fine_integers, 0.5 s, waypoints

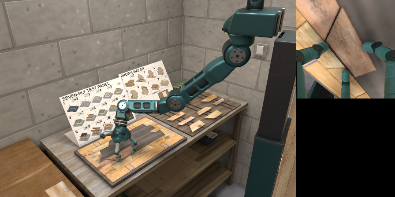R 516 268 39, -5 2 -100, 24 -97 -3, 75, tips 0 -46 153, 40 23 153, -39 23 153. Base. Camera -193 1074 867, 50 -75 -44, -84 -55 -3
51597,26754,3871,-30952,-3783,772,7492,0,-4620,15259,3966,2290,15278,-3923,2265,15263,0,0,0

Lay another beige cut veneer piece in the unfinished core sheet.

51101,26844,3855,-30966,-3946,835,7865,0,-4735,15280,4109,2341,15320,-4079,2351,15284,0,0,-9
